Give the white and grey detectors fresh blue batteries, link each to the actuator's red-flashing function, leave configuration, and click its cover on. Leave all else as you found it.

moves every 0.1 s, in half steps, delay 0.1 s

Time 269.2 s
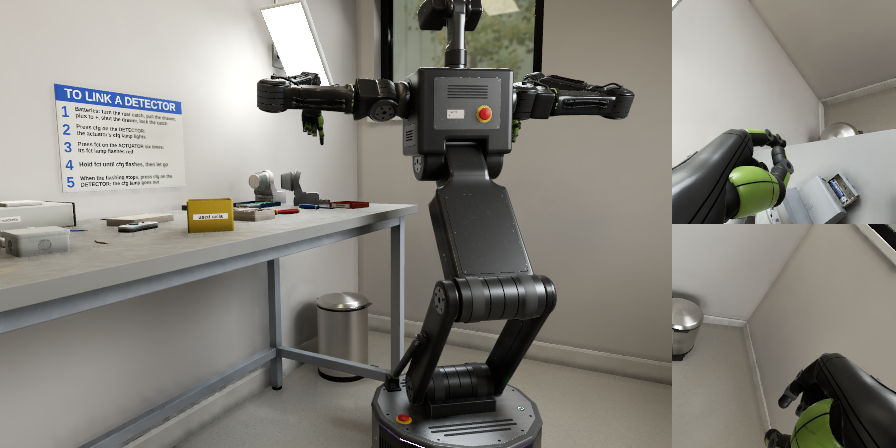C507 R669473710500600499469500595013t515527624i515567625m506543575r490540567l478539559e719450633 L484473693500600500496500400000t533421594i529390622m505460564r490463559l478463554e453446596

B517437460
B516438461
B515440462
B515444464
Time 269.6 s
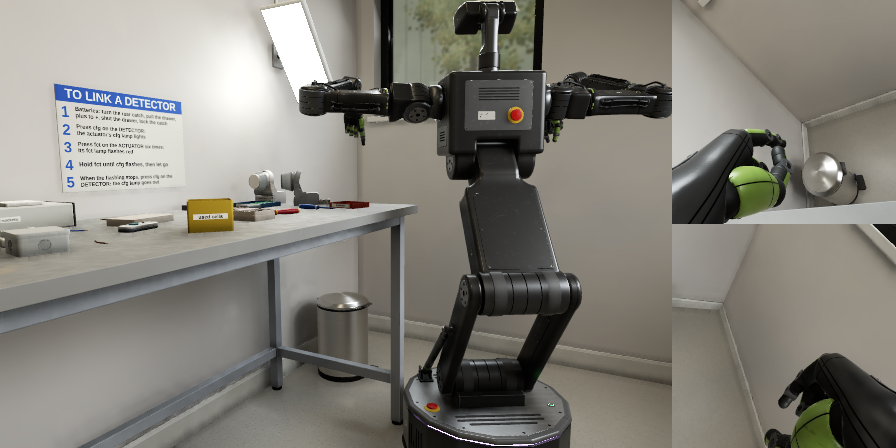C507 R708474710499600499482500598013t515527624i515567625m506543575r490540567l478539559e748450627 L523473716500600500484500401000t533421594i529390622m505460564r490463559l478463554e480446624

B514448467
B513453470
B511459474
B509466478
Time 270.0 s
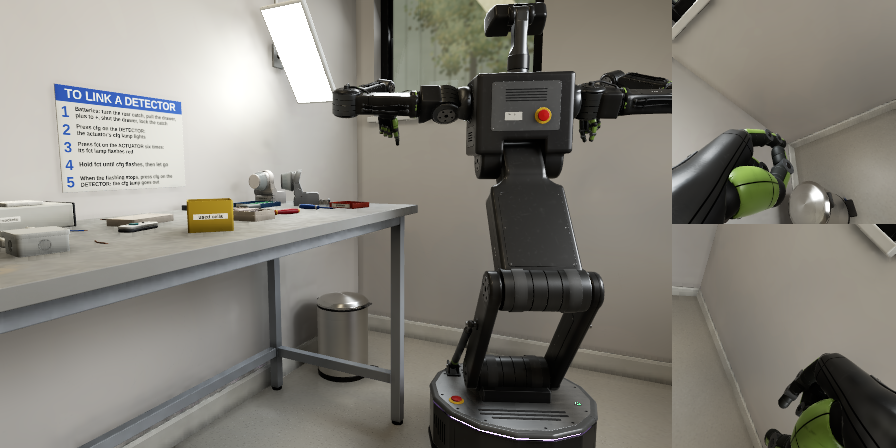C507 R740474707499600500491500600013t515527624i515567625m506543575r490540567l478539559e772450620 L556473730500600500474500403000t533421594i529390622m505460564r490463559l478463554e505446644

B507474483
B506482488
B504489493
hold
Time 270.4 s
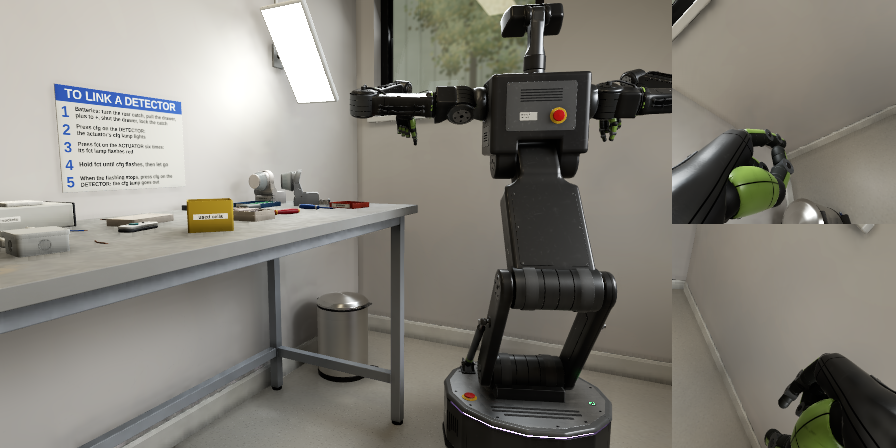C507 R755474704499600500496500600013t515527624i515567625m506543575r490540567l478539559e785450615 L573473736500600500470500405000t533421594i529390622m505460564r490463559l478463554e520445654

B505503497
B514508492
B523511486
B531514482
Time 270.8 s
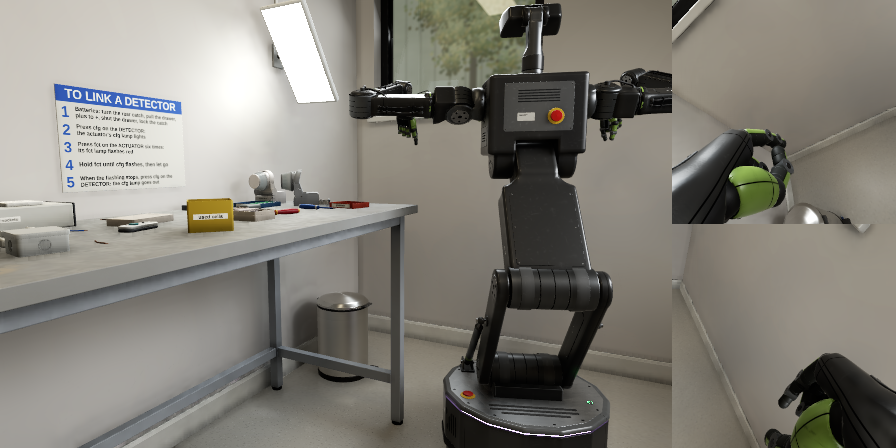C507 R754473704500600500498500600013t515527624i515567625m506543575r490540567l478539559e784450616 L572473740500600501468501405000t533421594i529390622m505460564r490463559l478463554e519445659

B538518478
B545521474
B550523470
B555525468
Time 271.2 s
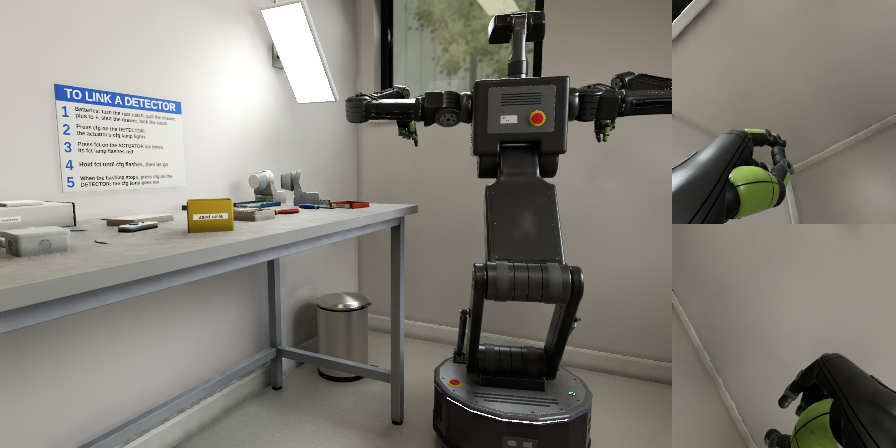C507 R754473717499600500505500600013t515527624i515567625m506543575r490540567l478539559e778450624 L576473766500600500461500408000t533421594i529390622m505460564r490463559l478463554e517446685

B558526466
B560527465
B561528464
B561528464
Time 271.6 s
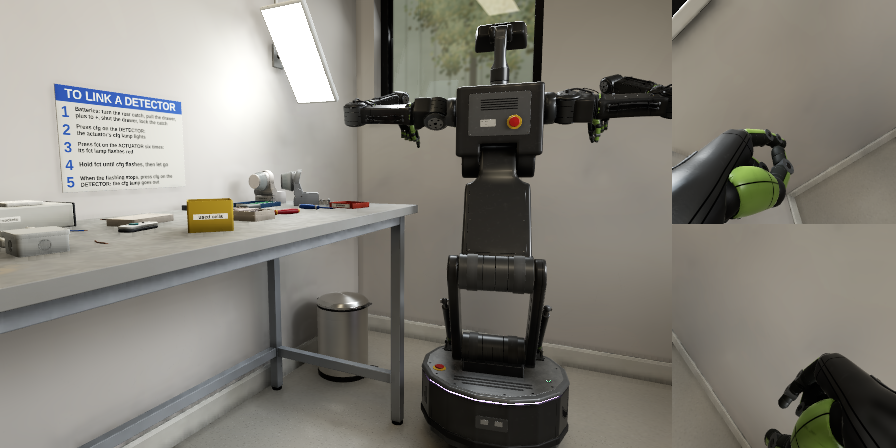C507 R756473733500600500516500599013t515527624i515567625m506543575r490540567l478539559e770450638 L583473801500600500452500412000t533421594i529390622m505460564r490463559l478463554e516446725

B560527465
B556526467
B552525469
B548522472
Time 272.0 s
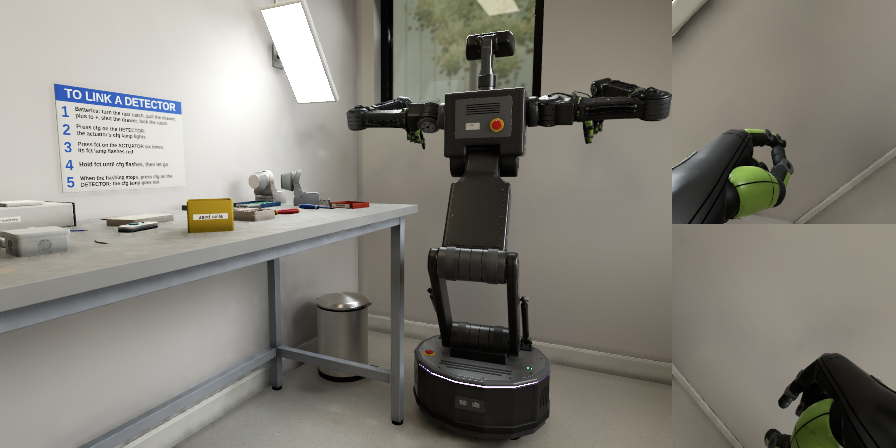C507 R759473751499600500527501596013t515527624i515567625m506543575r490540567l478539559e761450656 L596473839500600500442500419000t533421594i529390622m505460564r490463559l478463554e521446777

B542519476
B535516479
B528513483
B520510488
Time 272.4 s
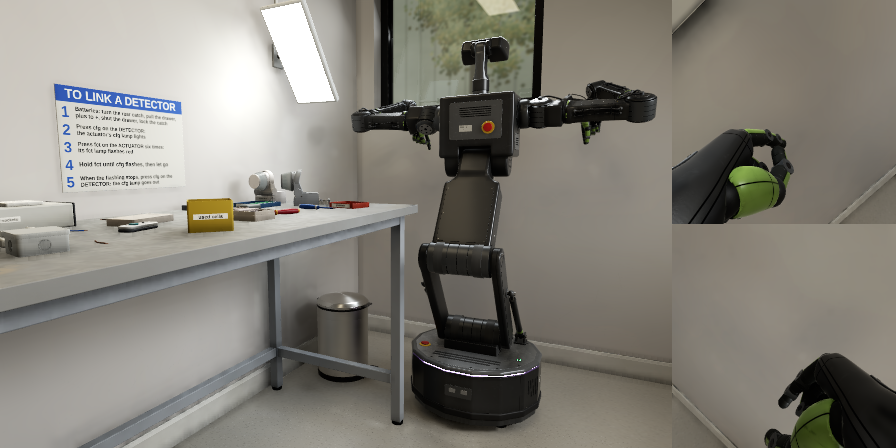C507 R762473761499600500534501594013t515527624i515567625m506543575r490540567l478539559e758451666 L606474859500600500436500423000t533421594i529390622m505460564r490463559l478463554e527445802

B511506494
hold
hold
hold
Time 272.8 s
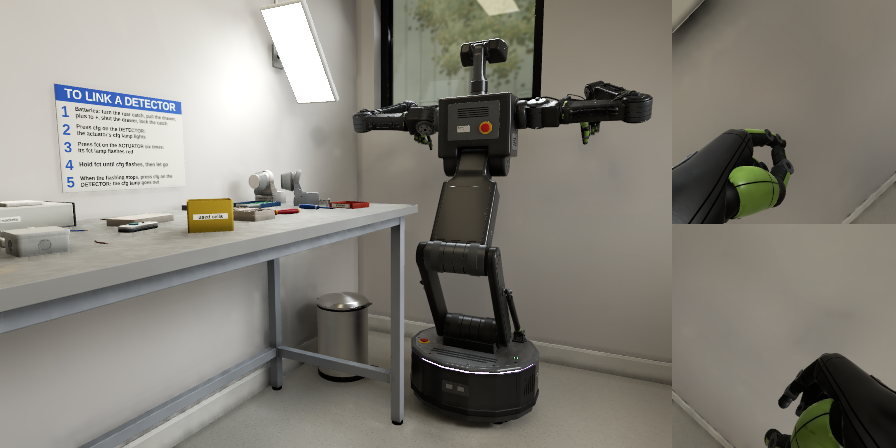C507 R763473762500600500535500594013t515527624i515567625m506543575r490540567l478539559e757451668 L607473862500600500435500424000t533421594i529390622m505460564r490463559l478463554e527445806

hold
hold
hold
hold
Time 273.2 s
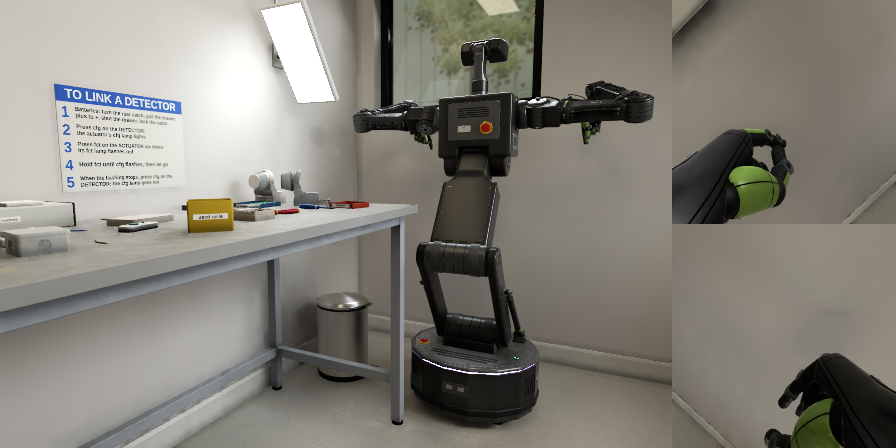C507 R763473762499600500535500594013t515527624i515567625m506543575r490540567l478539559e758450668 L607473862500600500436500424000t533421594i529390622m505460564r490463559l478463554e528446806

hold
hold
B501499503
B505497516
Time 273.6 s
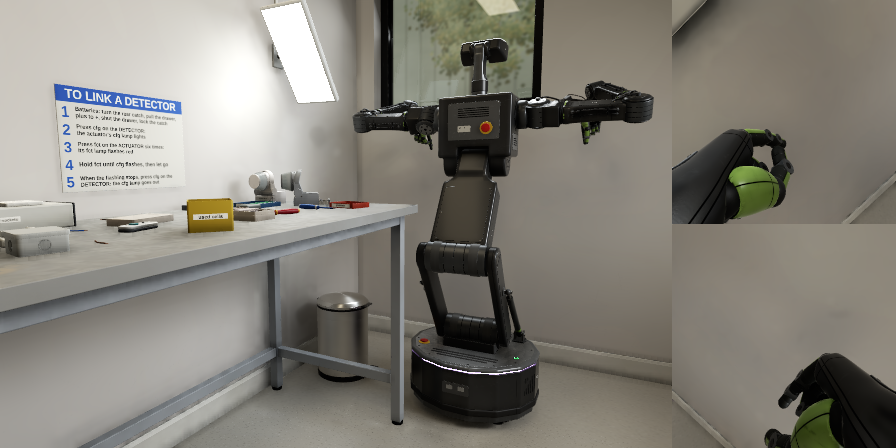C507 R763473762499600500534500594013t515527624i515567625m506543575r490540567l478539559e758450668 L607473862500600500436500423000t533421594i529390622m505460564r490463559l478463554e528446806

B511494533
B514492543
B514492542
B510495529
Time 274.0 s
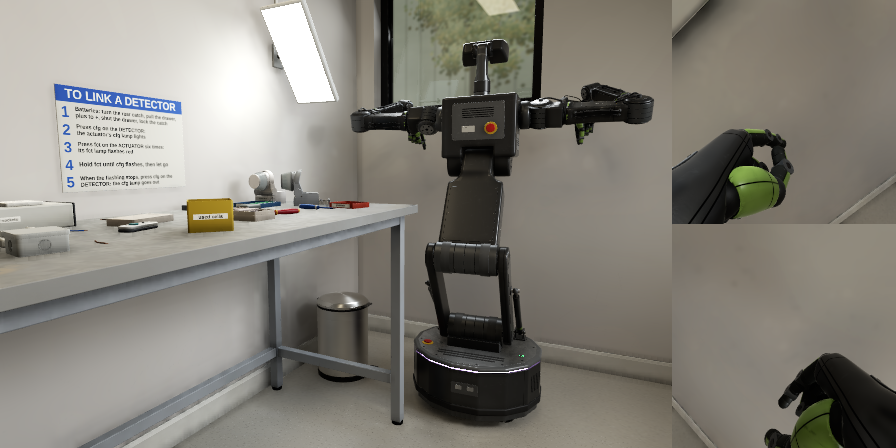C507 R764473780499600500523500597013t515527624i515567625m506543575r490540567l478539559e769450685 L597473861500600500445500417000t533421594i529390622m505460564r490463559l478463554e525446796

B504498511
hold
hold
hold
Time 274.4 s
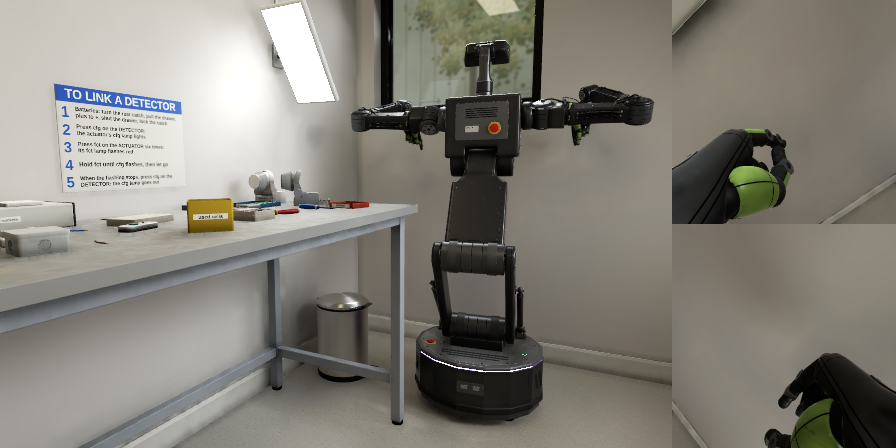C507 R763473782499600500522500598013t515527624i515567625m506543575r490540567l478539559e771451688 L595473860500600500447500416000t533421594i529390622m505460564r490463559l478463554e524445794

hold
hold
hold
hold
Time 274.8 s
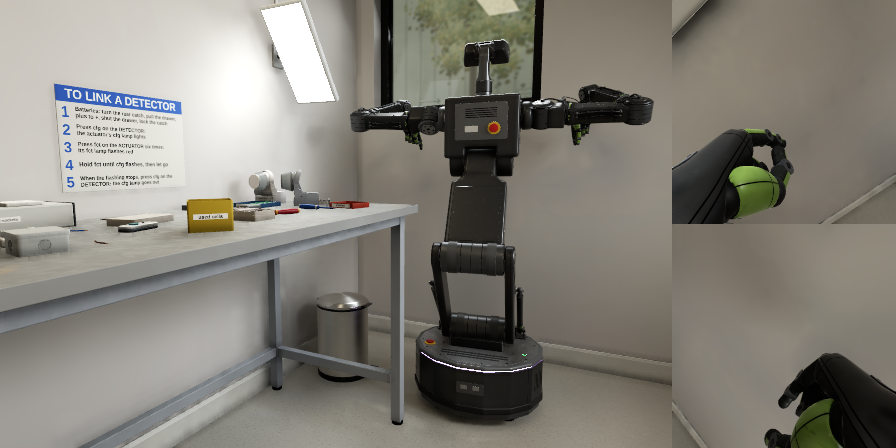C507 R763473783499600500522500598013t515527624i515567625m506543575r490540567l478539559e771450688 L595473860500600500447500415000t533421594i529390622m505460564r490463559l478463554e524446794

hold
hold
R499500499 L499500499
R500506500e500508500 L500506500e500508500
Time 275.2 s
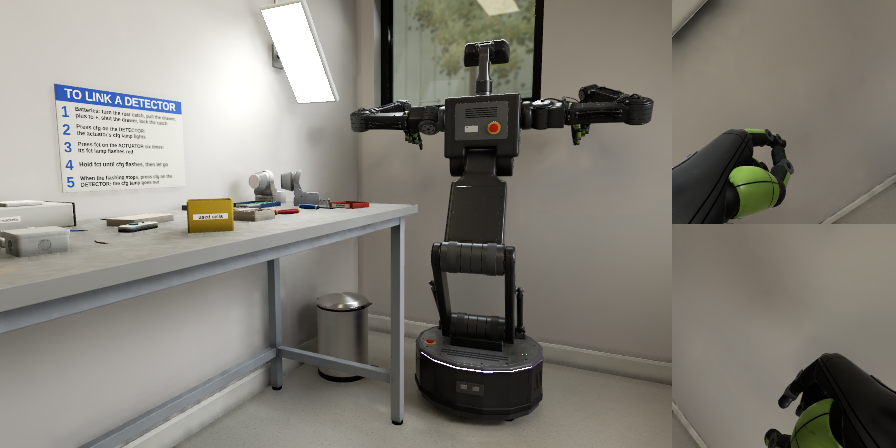C507 R763473783499600500522500598013t515527624i515567625m506543575r490540567l478539559e771450689 L595473860500600500447500415000t533421594i529390622m505460564r490463559l478463554e524445794

R500514500e500516500 L500514500e501516501
R500518500e500522500 L500520500e501524501
R500524500e500526500 L499524499e500528500
R500532500e500534500 L499530499e500534500
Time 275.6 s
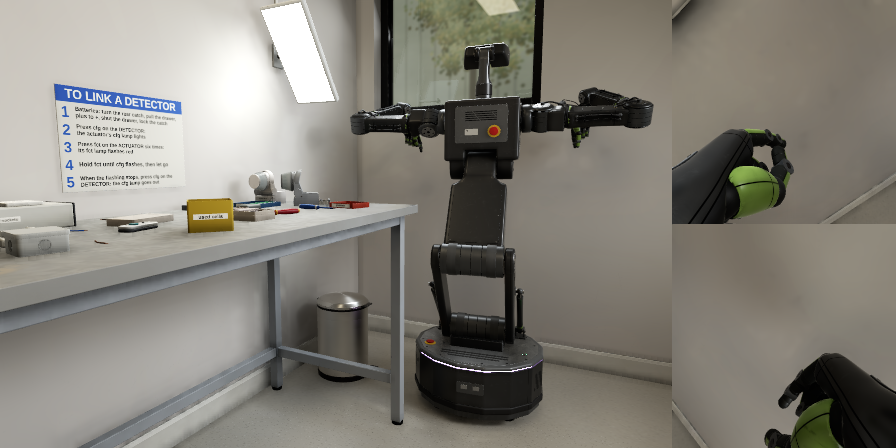C507 R763478783499600500522500598013t515527624i515567625m506543575r490540567l478539559e771455689 L595478860500600500447500415000t533421594i529390622m505460564r490463559l478463554e524450794

R499538499e500540500 L501536499e500540500
R500542497e499542499 L501542499e500540500
R501546499e499542496 L500548500e499538496
R500550500e500542497 L500550500e499538496
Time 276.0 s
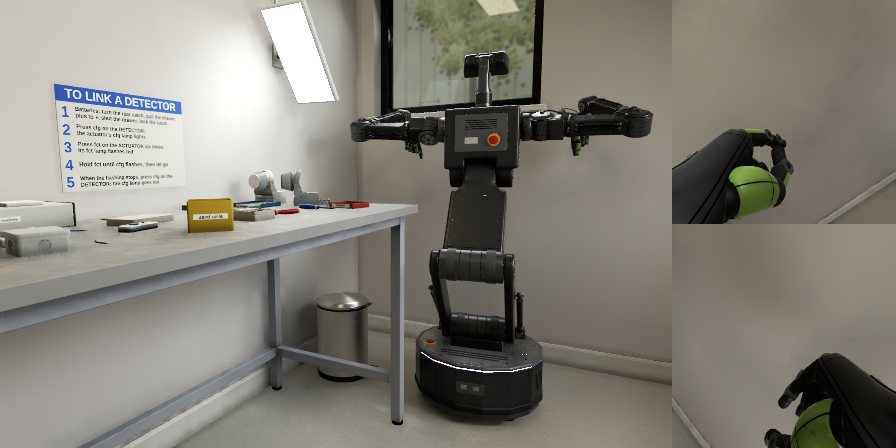C507 R763488783499600500522500598013t515527624i515567625m506543575r490540567l478539559e771464688 L595488860500600500447500415000t533421594i529390622m505460564r490463559l478463554e524459794

R500546500e499544499 L500546500e499540499
R500540500e500542500 L499540501e500542500
R500536500e500540500 L499536501e500542500
R500538500e500540500 L500538500e500542500
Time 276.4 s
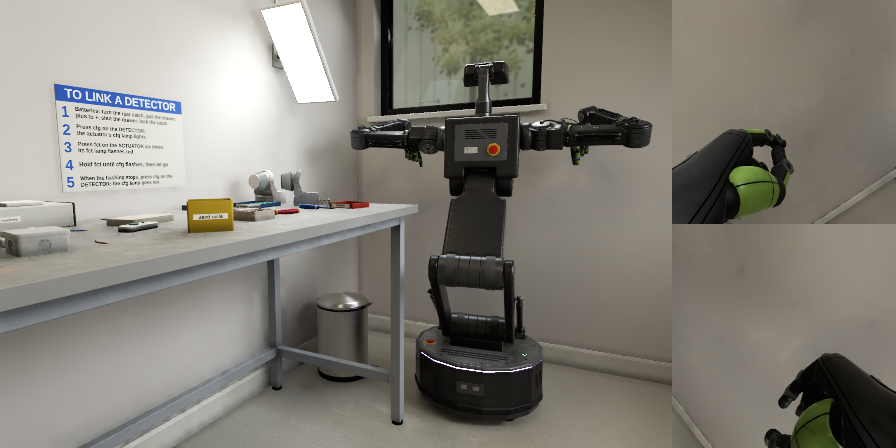C507 R763498782499600500522500598013t515527624i515567625m506543575r490540567l478539559e771473688 L595497860500600500447500416000t533421594i529390622m505460564r490463559l478463554e524468794

R500540500e500542500 L500540500e500542500
R500542500e500542500 L500540500e500542500
R500542500e500542500 L500540500e500542500
R500542500e500542500 L500542500e500540500
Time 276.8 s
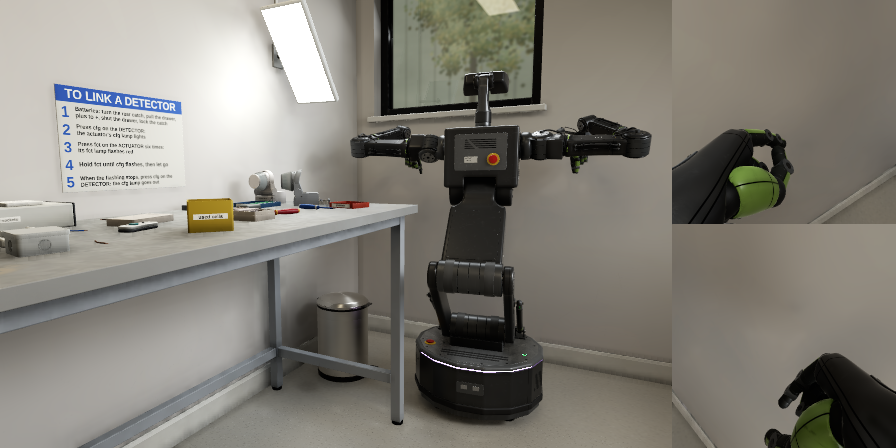C507 R763506782499600500522500598013t515527624i515567625m506543575r490540567l478539559e771480688 L595506860500600500447500416000t533421594i529390622m505460564r490463559l478463554e524475794

R500540500e500542500 L500540500e500542500
R501540501e500542500 L500540500e500542500
R501538501e501542501 L500540500e500542500
R500540500e500542500 L500542500e500542500
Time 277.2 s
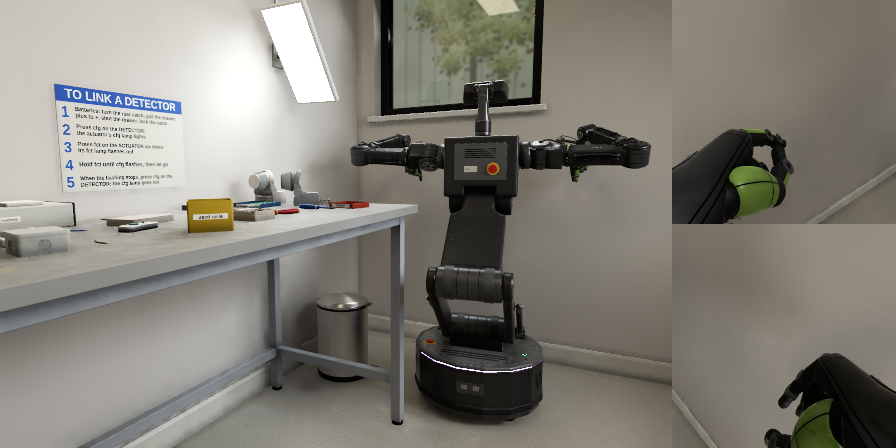C507 R763515782499600500522500598013t515527624i515567625m506543575r490540567l478539559e771490688 L595515860500600500447500415000t533421594i529390622m505460564r490463559l478463554e524484794

R500540500e500542500 L501540501e500542500
R500540500e500540500 L501538501e501542501
R501542501e500542500 L500542500e500542500
R501544501e500544500 L500544500e499542499
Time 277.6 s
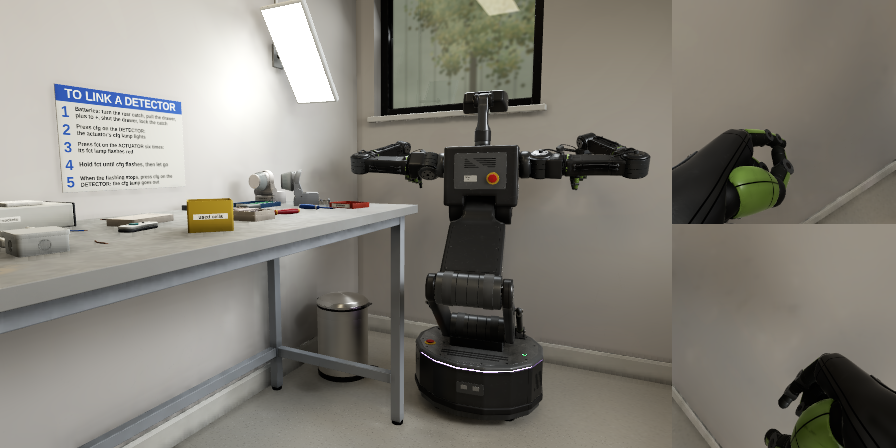C507 R763524782499600500522500598013t515527624i515567625m506543575r490540567l478539559e771499688 L595524860500600500447500415000t533421594i529390622m505460564r490463559l478463554e524493794

R501540501e500542500 L500542500e500542500
R500538500e500540500 L500538503e501542501
R499542501e500540500 L501540501e500540500
R499540501e500542500 L500542500e500540500
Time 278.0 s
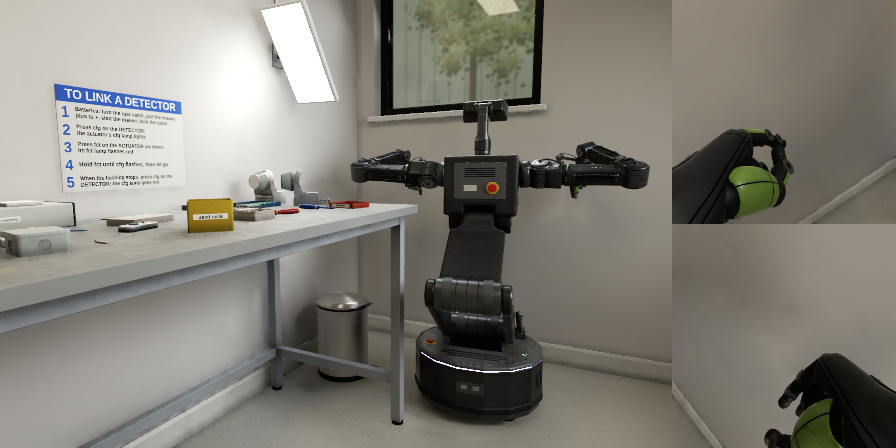C507 R763534782499600500522500598013t515527624i515567625m506543575r490540567l478539559e771508688 L595533860500600500447500415000t533421594i529390622m505460564r490463559l478463554e524502794

R501540501e500542500 L500540500e500542500
R501542501e500542500 L501542501e500542500
R501540501e500540500 L501540501e501542501
R500540500e500542500 L500540503e500542500
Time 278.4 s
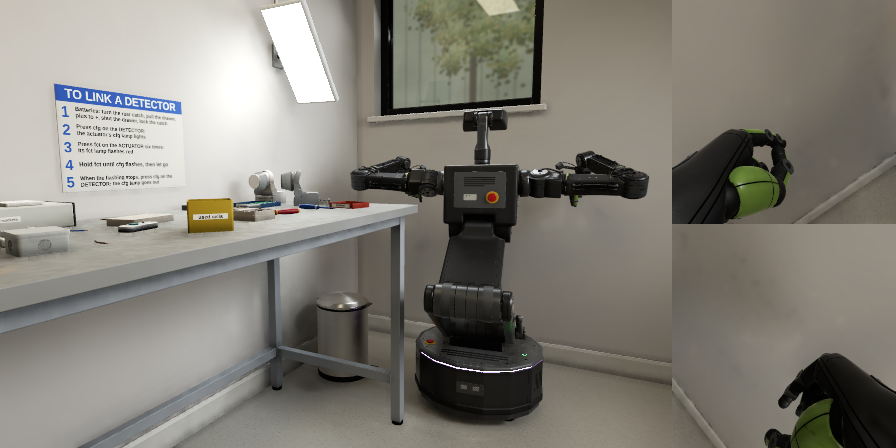C507 R763544782499600500522500598013t515527624i515567625m506543575r490540567l478539559e771520688 L595544860500600500447500415000t533421594i529390622m505460564r490463559l478463554e524514794

R500540500e500542500 L499540501e500542500
R501542501e500542500 L500542500e500542500
R501542501e500542500 L500540500e500544500
R501542501e500544500 L501542501e500544500
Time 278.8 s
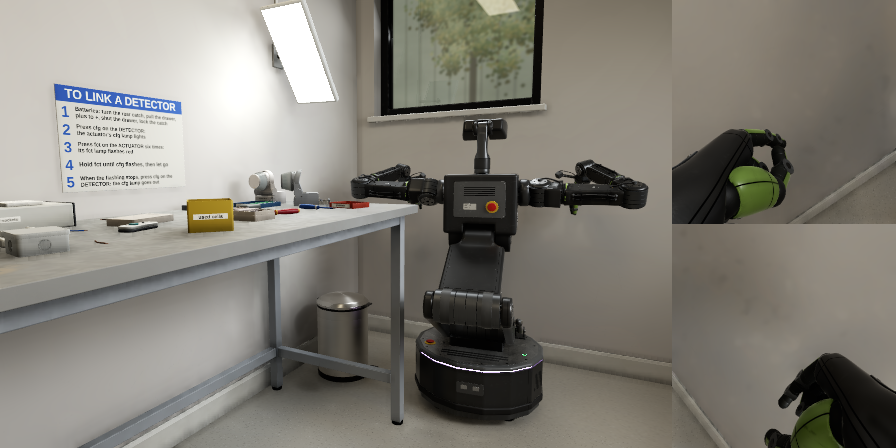C507 R763553782499600500522500598013t515527624i515567625m506543575r490540567l478539559e771529688 L595553860500600500447500415000t533421594i529390622m505460564r490463559l478463554e524523794

R499542501e500544500 L501542501e500544500
R499544501e500544500 L501544501e500544500
R500542500e500544500 L501542501e500544500
R501542501e500544500 L500544500e500544500
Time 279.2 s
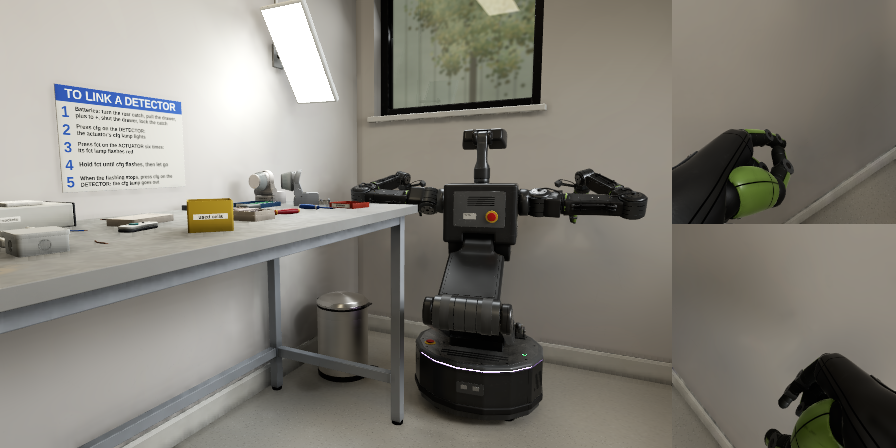C507 R763563782499600500522500598013t515527624i515567625m506543575r490540567l478539559e771539688 L595563860500600500447500415000t533421594i529390622m505460564r490463559l478463554e524533794

R501540501e501542501 L499540501e500544500
R501536501e500542503 L500534503e501546504
R501528501e501538504 L501528501e503544506
R499522501e501528501 L501522501e501532501
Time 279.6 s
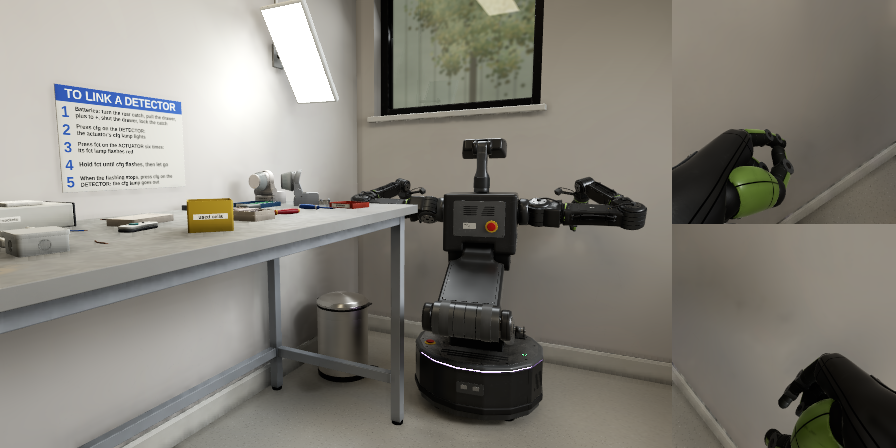C507 R763570782500600500522500598013t515527624i515567625m506543575r490540567l478539559e771546688 L595570860500600500447500415000t533421594i529390622m505460564r490463559l478463554e524541794

R499516501e500518500 L500518500e499516501
R501510501e500508500 L500510500e500508500
R501504501 L501504501
hold
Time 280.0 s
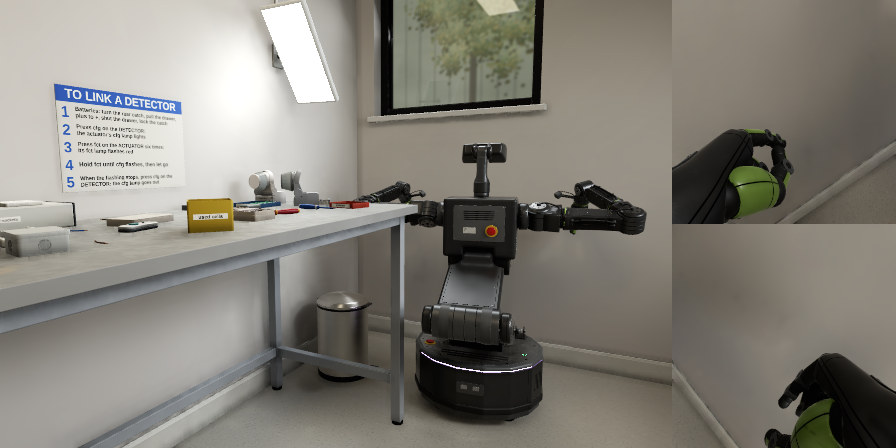C507 R763573782500600500522500598013t515527624i515567625m506543575r490540567l478539559e771550689 L595573860500600500447500415000t533421594i529390622m505460564r490463559l478463554e524546794

hold
hold
R501506501 L501506501
R501516501e500516500 L501516501e500514500
R500524500e500528500 L500524500e500526500
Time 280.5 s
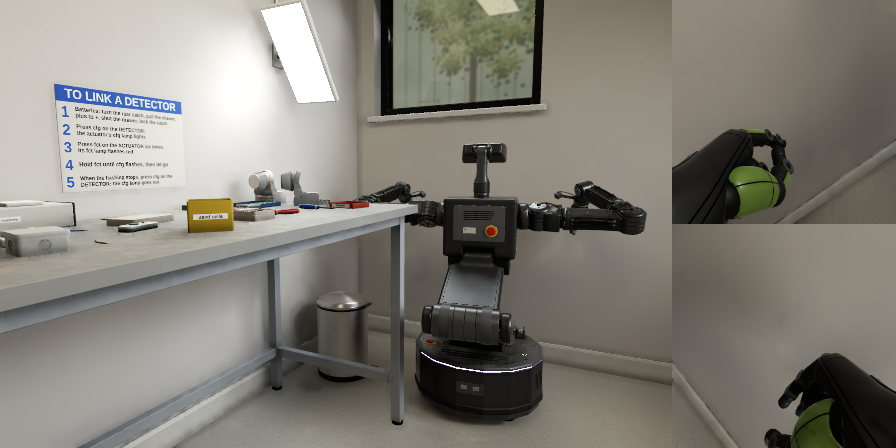C507 R763574782499600500522500598013t515527624i515567625m506543575r490540567l478539559e771550688 L595574860500600500447500415000t533421594i529390622m505460564r490463559l478463554e524546794

R500520500e500524500 L500522500e500526500
R500508503
L500500503
hold
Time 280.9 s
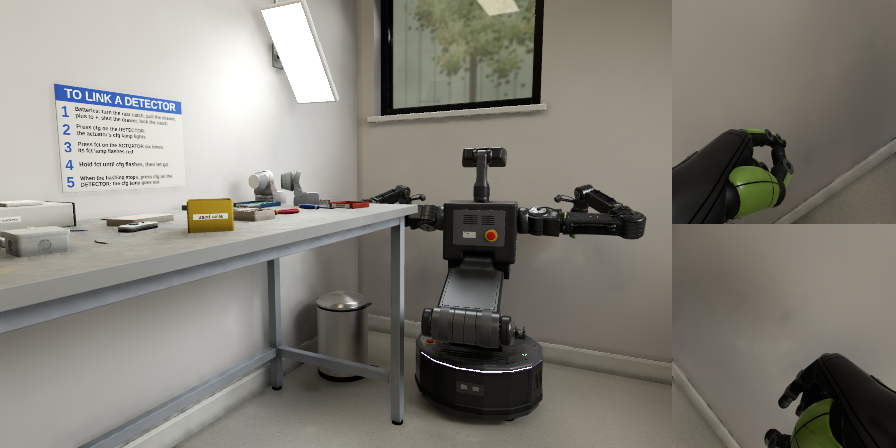C507 R763577782499600500522500598013t515527624i515567625m506543575r490540567l478539559e771555689 L595577860500600500447500415000t533421594i529390622m505460564r490463559l478463554e524550794

hold
L494526494500490500500
L485554487500478500500
R500500500 L478574483500470500500
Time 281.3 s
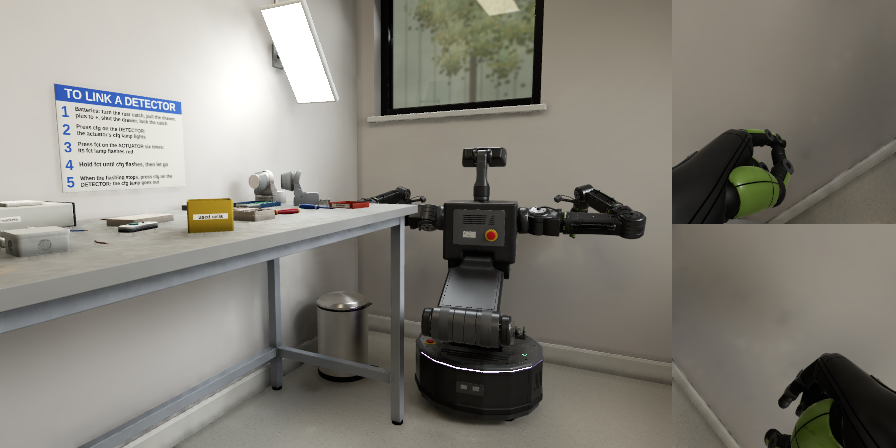C507 R763577783499600500522500598013t515527624i515567625m506543575r490540567l478539559e771554689 L594581859500600500451500413000t533421594i529390622m505460564r490463559l478463554e524548793

L476584481500466500500
L476590481500464500500
L475590480500464500500
L475590480500464500500
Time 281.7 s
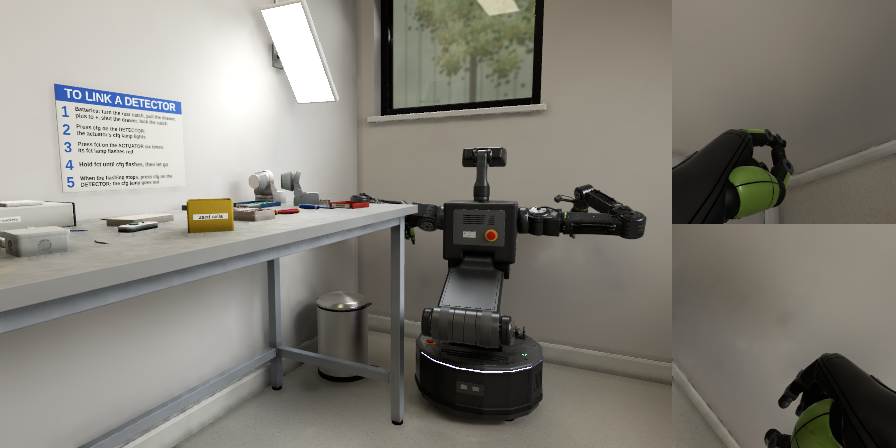C507 R763577782499600500522500598013t515527624i515567625m506543575r490540567l478539559e771555689 L588603854500600500479500402000t533421594i529390622m505460564r490463559l478463554e522540785

L475590480499464501500
L476590478499464501500
L478588477500462500500
L478588474500462500500
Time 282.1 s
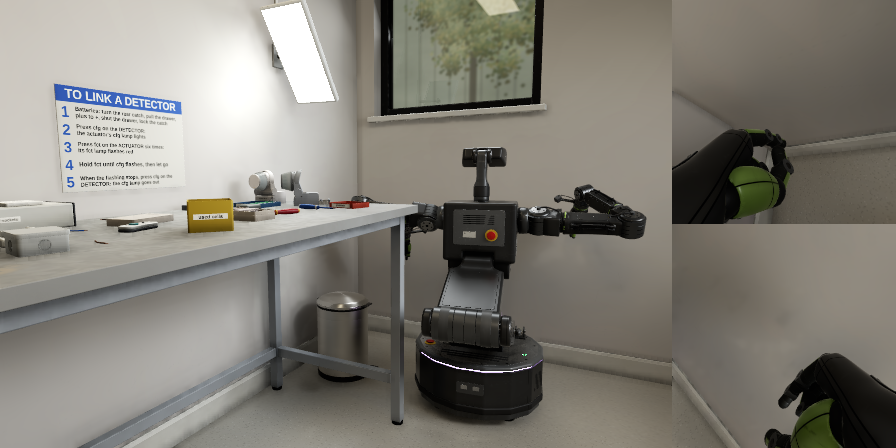C507 R763577782499600500522500598013t515527624i515567625m506543575r490540567l478539559e771555689 L583623849500600500507500400000t533421594i529390622m505460564r490463559l478463554e523544789

L477590470501464501500
L478590466501464501500
L480590461500464500500
L480590456499464501500
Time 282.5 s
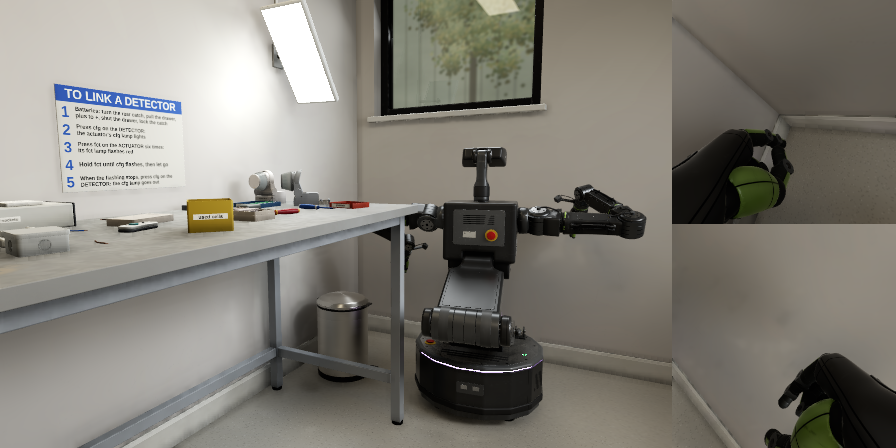C507 R763577782499600500522500598013t515527624i515567625m506543575r490540567l478539559e771555689 L578640843500600500530500405000t533421594i529390622m505460564r490463559l478463554e524552793

L480590453499464501500
L481590449500464500500
L483590447501464501500
L483590447500464503500
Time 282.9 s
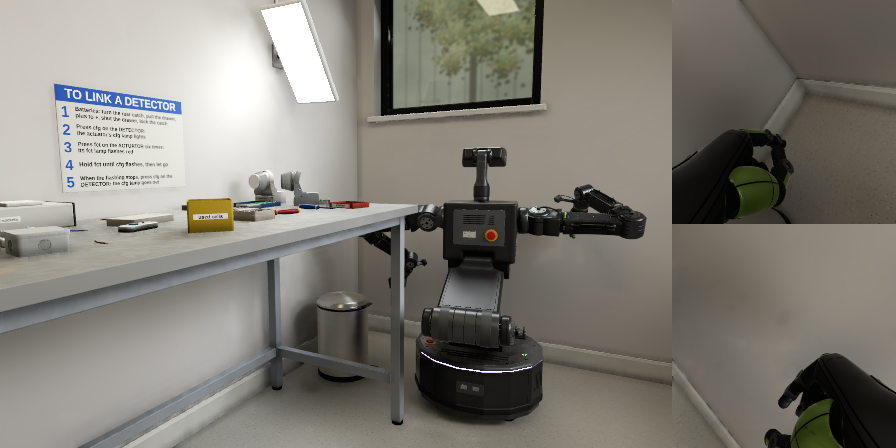C507 R763577782499600500522500598013t515527624i515567625m506543575r490540567l478539559e771555689 L573663830500600500558500419000t533421594i529390622m505460564r490463559l478463554e528570798

L481588446499466501500
L480582444500470500500
L480576447500474500500
L481570449500480500500e517546492
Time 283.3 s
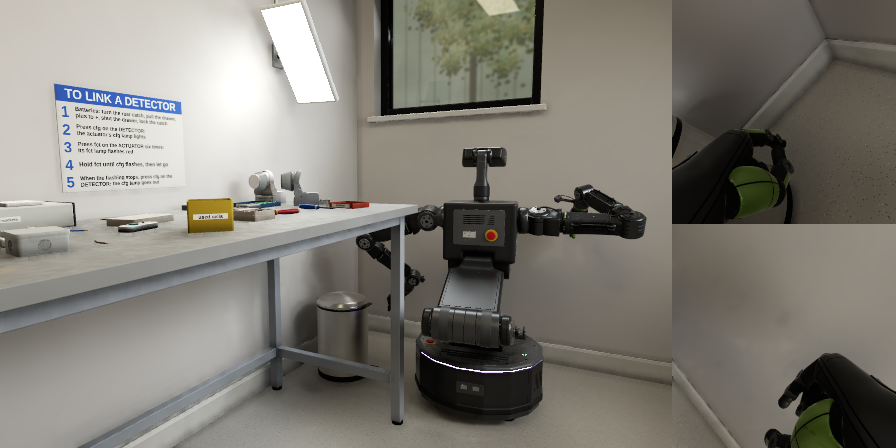C507 R763577782499600500522500598013t515527624i515567625m506543575r490540567l478539559e771555689 L570680820500600500574500433000t533421594i529390622m505460564r490463559l478463554e531581797

L483566447500482500500
L483564447499484501500
L480564444499484501500
L480562444500486500500
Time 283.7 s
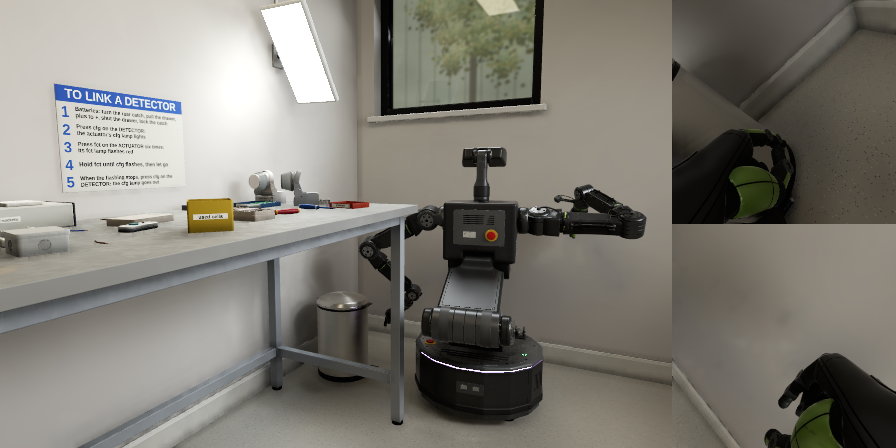C507 R763577782499600500522500598013t515527624i515567625m506543575r490540567l478539559e771555689 L565695808500600500583500443000t533421594i529390622m505460564r490463559l478463554e534591794

L480562444500486500500
L481562446500486500500e512542452
L483562444500488500500e510544435
L481562443500488500500e513542427
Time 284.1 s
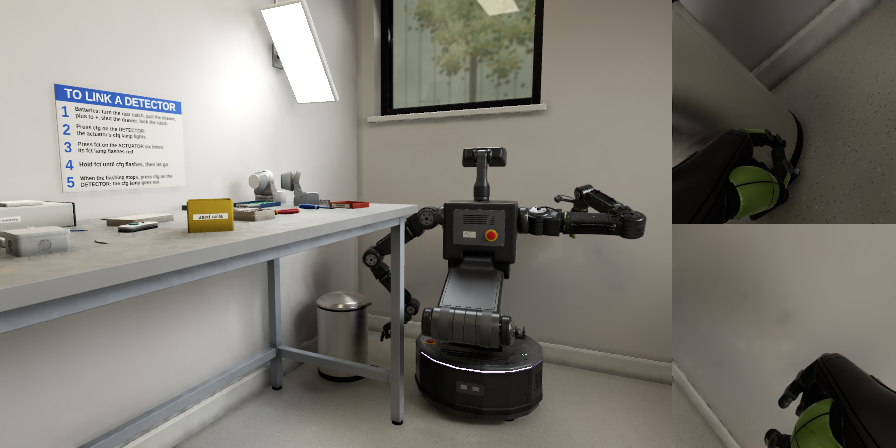C507 R763578782499600500522500598013t515527624i515567625m506543575r490540567l478539559e771554689 L560711794500600500589500454000t533421594i529390622m505460564r490463559l478463554e538603782

L483560447500486500500e517540425
L484550454500488500500e517532437
L488538464500492500500e517524454
L493520481e510512476
